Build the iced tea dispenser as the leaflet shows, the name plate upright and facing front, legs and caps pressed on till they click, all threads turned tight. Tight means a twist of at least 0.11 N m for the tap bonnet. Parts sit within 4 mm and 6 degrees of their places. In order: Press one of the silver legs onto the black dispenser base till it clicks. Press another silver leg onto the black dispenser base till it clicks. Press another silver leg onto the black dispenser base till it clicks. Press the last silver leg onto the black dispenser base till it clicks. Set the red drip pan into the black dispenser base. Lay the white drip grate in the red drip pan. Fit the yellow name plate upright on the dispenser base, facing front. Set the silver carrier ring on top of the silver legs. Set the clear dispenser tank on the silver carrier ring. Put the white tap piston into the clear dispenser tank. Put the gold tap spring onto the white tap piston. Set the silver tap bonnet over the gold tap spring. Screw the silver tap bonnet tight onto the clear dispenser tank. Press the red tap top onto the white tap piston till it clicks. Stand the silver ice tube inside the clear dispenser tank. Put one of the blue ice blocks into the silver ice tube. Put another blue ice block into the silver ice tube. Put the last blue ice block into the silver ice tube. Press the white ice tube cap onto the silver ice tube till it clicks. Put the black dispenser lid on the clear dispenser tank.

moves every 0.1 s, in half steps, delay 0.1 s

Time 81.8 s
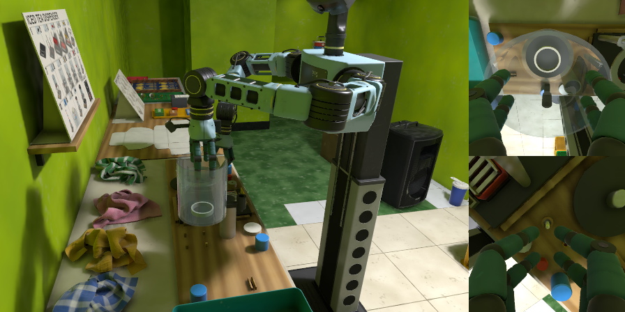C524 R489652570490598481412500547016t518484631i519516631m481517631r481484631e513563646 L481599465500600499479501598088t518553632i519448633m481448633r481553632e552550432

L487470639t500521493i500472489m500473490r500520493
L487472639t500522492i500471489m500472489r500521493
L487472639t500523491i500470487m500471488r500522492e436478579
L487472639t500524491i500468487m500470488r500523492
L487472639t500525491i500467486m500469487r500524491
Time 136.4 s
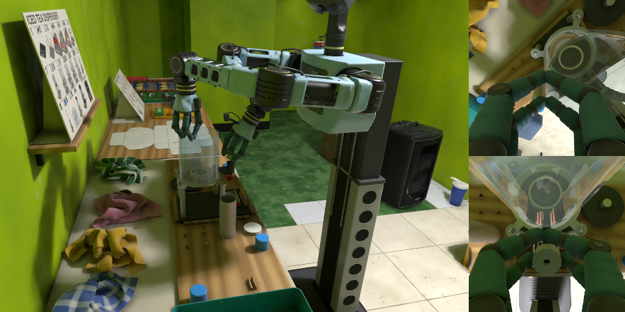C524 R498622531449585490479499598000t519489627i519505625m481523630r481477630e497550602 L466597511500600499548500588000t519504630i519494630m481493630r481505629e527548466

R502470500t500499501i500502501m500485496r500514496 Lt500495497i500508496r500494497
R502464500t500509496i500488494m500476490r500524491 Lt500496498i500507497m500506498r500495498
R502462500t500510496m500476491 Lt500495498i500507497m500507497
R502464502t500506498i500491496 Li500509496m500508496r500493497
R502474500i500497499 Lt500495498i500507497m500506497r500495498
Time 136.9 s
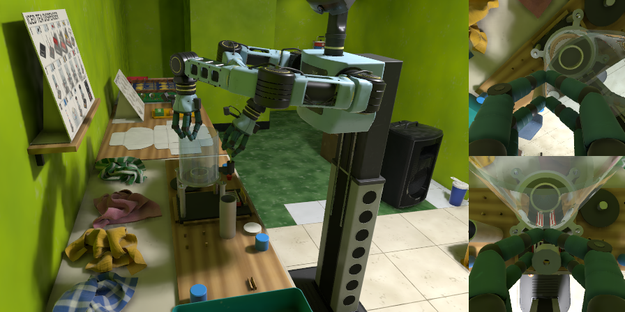C524 R498616531449585490479499598000t519490626i519503624m481522630r481477630e498547603 L466597511500600499548500588000t519503630i519494630m481493630r481505629e527548466

Rt500496502i500505503m500485495r500516495
Rt500490504i500514506m500495499r500505499 Lt500495498i500508497m500507497r500494498
Ri500514505m500496499 Lt500496498i500507497m500506498r500495498
Rt500500499i500501500m500485495r500515495 Lt500496498i500507497m500507497
Rt500510495i500486493m500476490r500524490 Lt500495497i500509496m500508496r500494497
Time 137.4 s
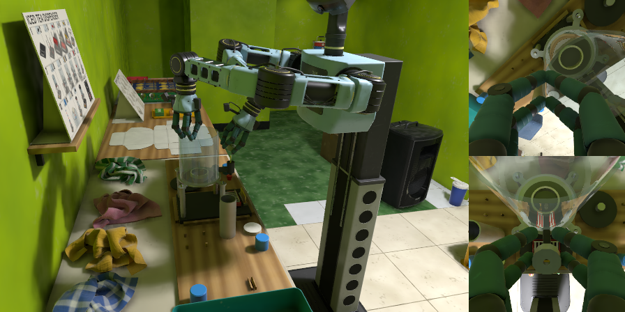C524 R498614531449585490479499598017t519482630i519515629m481523631r481476631e498546604 L466597511500600499548500588000t519504630i519494630m481492630r481505629e527548466

Rt500510496r500524491 Lt500496498i500507497m500506497r500495498
Ri500491496r500523491
Rt500501500i500497499m500477491 Lt500495498i500507497m500507497
Rt500497502i500504502m500483495r500516495 Lm500506497
Rt500491504i500513505m500494499r500506499 Li500508496m500508497r500494497
Rt500490503i500515505m500496499r500503499
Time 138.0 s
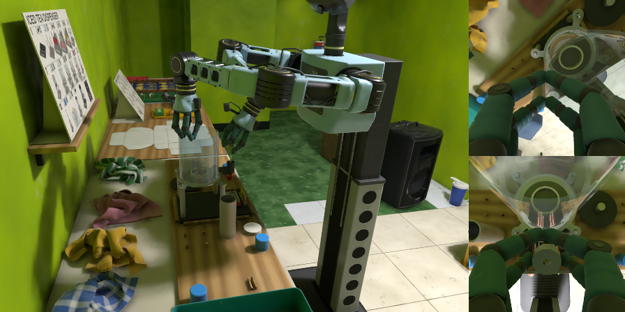C524 R498614531449585490479499598001t519489627i519505625m481523630r481477630e498546604 L466597511500600499548500588000t519504630i519494630m481492630r481505629e527548466

Rt500499500i500502501m500486496r500514496 Lt500496498i500507497m500506497r500495498
Rt500509496i500487494m500476491r500523491
Rt500510496i500485493r500524491
Ri500490495
Rt500502500i500497499 Lt500495498i500508496m500508497r500494497
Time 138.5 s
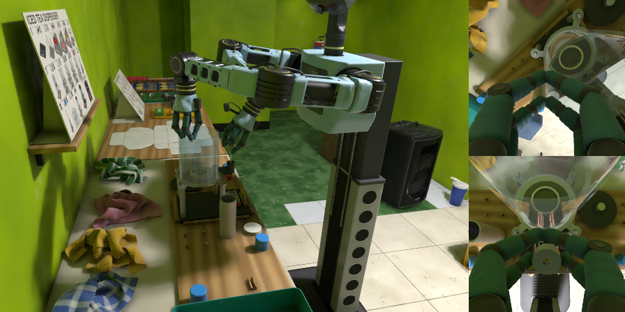C524 R498614531449585490479499598000t519490626i519503624m481522631r481477630e498546604 L466597511500600499548500588000t519504630i519494630m481492630r481505630e527548466

Rt500497501i500504502m500483494r500516494
Rt500491503i500513505m500494498r500506498 Li500507497m500507497
Rt500490503i500515505m500496499r500503499 Li500506497m500506497r500496498
Rt500499501i500502501m500486496r500514496 Lt500496498
Rt500509497i500488495m500477491r500524492
Rt500510496i500485494m500476491r500524491 Lt500496499m500506498r500495498
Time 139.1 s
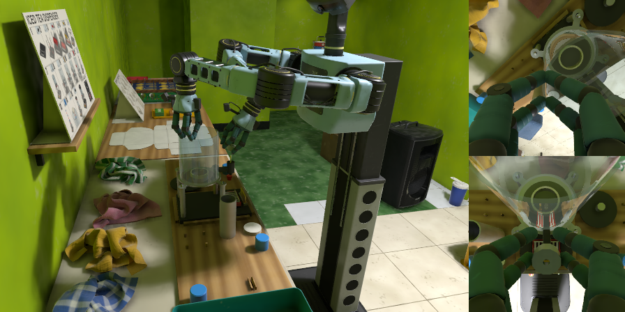C524 R498614531449585490479499598016t519482629i519515628m481523631r481476630e498546604 L466597511500600499548500588000t519503630i519494630m481493630r481505629e527548466

Ri500490495
Rt500502499i500496498
Rt500497502i500504502m500483494r500516495
Rt500491503i500513505m500494498r500506498
Rt500489503i500515505m500496499r500503499
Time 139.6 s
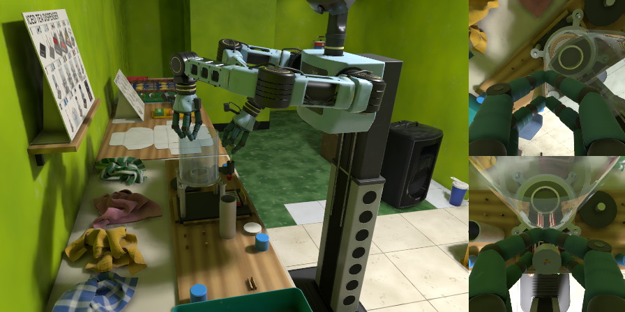C524 R498614531449585490479499598000t519490627i519504624m481523631r481477630e498546604 L466597511500600499548500588000t519504631i519493630m481493630r481505629e527548466

Rt500499501i500502501m500486496r500514496
Rt500509497i500488495m500476491r500523492 Li500508497
Rt500511496i500485494r500524491
Rt500506497i500490495
Ri500496498
